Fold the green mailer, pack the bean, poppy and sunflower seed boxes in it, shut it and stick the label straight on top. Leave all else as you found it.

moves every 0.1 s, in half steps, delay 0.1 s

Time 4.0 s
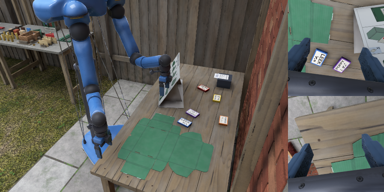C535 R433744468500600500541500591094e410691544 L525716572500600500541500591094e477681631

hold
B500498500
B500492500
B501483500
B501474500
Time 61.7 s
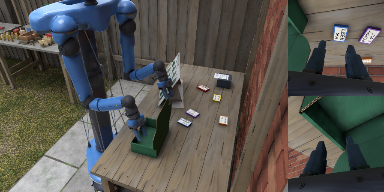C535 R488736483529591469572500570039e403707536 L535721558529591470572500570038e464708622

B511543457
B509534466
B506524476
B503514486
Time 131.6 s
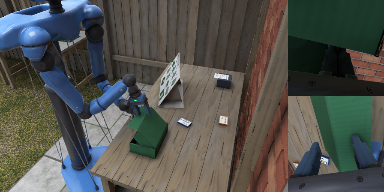C535 R491715511532594487413535534060e405701506 L510740528590530470529508595006e409707608

hold
L504502500502498504514
R502504499
hold
hold
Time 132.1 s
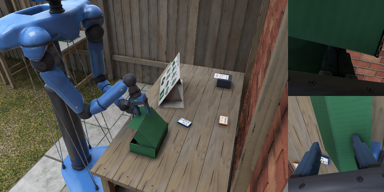C535 R491715511532594487413534534060e405701506 L510740528590530470529508595013e409707608

L489500505
L463498516
L435498530504502503500
L414496543513508503500
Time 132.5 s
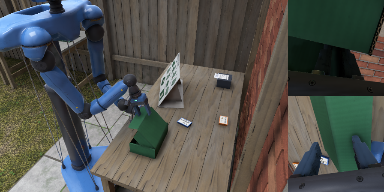C535 R491715511532594487412534534060e405701506 L507740529590531470529508596020e407707610

L426492557524512508509
L468490567532510515500
L503488570537508520515
L524488557536510522500
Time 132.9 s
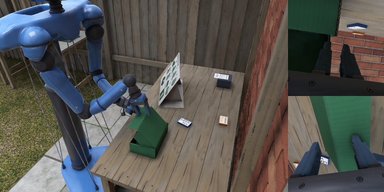C535 R491715511532594487413535535060e405701506 L493739542586542470535495593020e398702625

L537492542533514522500
L544494530530518521506
L555498508526526521500
L567504487520536522505
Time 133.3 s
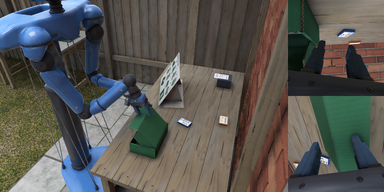C535 R491715511532594487413535535060e405701506 L500737552574562475547479586041e394703616

L577506475518542522500
L584506472519546524503
L585508464517550525500
L582510457514552520500
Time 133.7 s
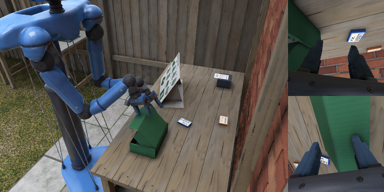C535 R491715511532594487413535535060e405701506 L517738548553577466574478564049e414708599

L576512451511554513500
L572518442507556510500
L567520438504556507500
L564518439501554506500
